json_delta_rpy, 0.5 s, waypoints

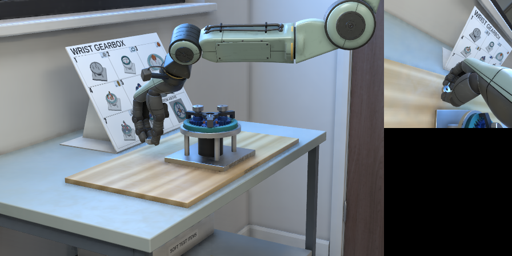R 591 207 69, 2 -1 -100, 96 -27 2, 17, tips 20 39 149, 31 75 150, 8 75 150, -13 49 72. Camera -422 1288 451, 62 -75 -24, -78 -63 -2

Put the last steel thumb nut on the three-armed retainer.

{"arm": {"position": {"x": -6.3, "y": -3.2, "z": 43.7}, "rotation": {"roll": -0.2, "pitch": 0.0, "yaw": 26.7}, "grip": 0.01, "thumb": {"thumb_x": 1.0, "thumb_y": 15.5, "thumb_z": -4.5}, "index": {"index_x": -1.0, "index_y": -7.5, "index_z": -2.5}, "middle": {"middle_x": 0.1, "middle_y": -8.6, "middle_z": -3.6}, "ring": {"ring_x": 0.0, "ring_y": 2.4, "ring_z": -4.3}}}
